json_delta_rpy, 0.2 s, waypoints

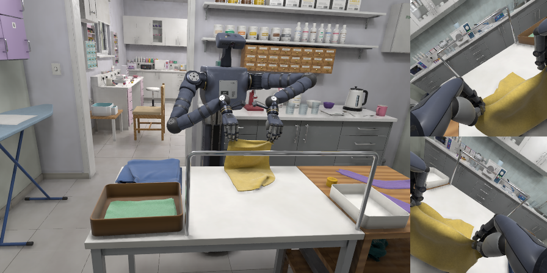R 488 -93 196, 18 11 -98, 98 -14 16, 0, tips 16 39 125, 21 53 126, 3 49 127, -13 47 122, -28 49 109. L 524 87 195, 12 -16 -98, -97 19 -15, 0, tips 16 -39 122, 20 -47 124, 4 -48 126, -13 -47 121, -28 -49 109. Base. Camera 1665 -623 614, -91 28 -31, 28 96 4

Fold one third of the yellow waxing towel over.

{"right": {"position": {"x": -0.1, "y": 0.0, "z": 0.1}, "thumb": {"thumb_x": 3.1, "thumb_y": 34.6, "thumb_z": -17.4}, "index": {"index_x": -1.6, "index_y": -19.9, "index_z": -8.3}, "middle": {"middle_x": 2.2, "middle_y": -11.2, "middle_z": -6.0}, "little": {"little_x": 0.2, "little_y": 0.2, "little_z": -0.1}}, "left": {"thumb": {"thumb_x": 2.5, "thumb_y": -23.3, "thumb_z": -11.1}, "index": {"index_x": -1.6, "index_y": 15.9, "index_z": -8.2}, "middle": {"middle_x": 1.4, "middle_y": 9.5, "middle_z": -5.4}, "ring": {"ring_x": 0.0, "ring_y": 0.1, "ring_z": 0.0}, "little": {"little_x": 0.1, "little_y": 0.0, "little_z": 0.0}}, "base": {"forward": -0.1, "left": 0.0, "turn_left": 0.0}}
